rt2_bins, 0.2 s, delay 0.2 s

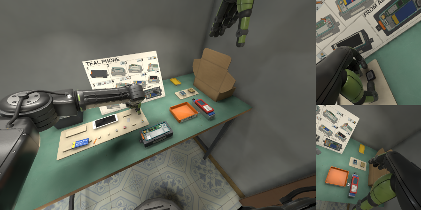R 421 -256 419, 0 0 -100, 100 0 0, 96, tips 15 -12 123, 21 106 124, 4 106 125, -13 107 122, -28 104 102. L 586 29 18, 0 0 -100, -95 -30 0, 19, tips 17 -23 106, 17 -70 108, 6 -43 74, -10 -40 66, -22 -39 59. Base. Head -10 42. Camera 105 -15 485, 73 -12 -67, -17 -99 0

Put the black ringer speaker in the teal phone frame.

0 128 128 128 128 128 128 0 128 128 128 128 128 128 128 128 128 128 128 128 128 128 128 128 128 127 128 128 128 205 128 128 128 128 128 128 128 128 128 128 128 128 128 128 128 128 128 128 128 128
